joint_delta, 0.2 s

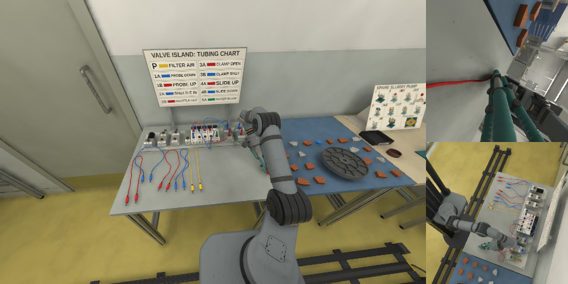R joints 36 -38 57 69 -66 135 -35, 428 -158 22, -77 -28 -57, 2 -91 42, 14. Torso joints 597. Base. Head -5 44. Camera 22 162 635, 72 -6 -69, -9 -100 0

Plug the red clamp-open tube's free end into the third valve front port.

R495511450520486520477486
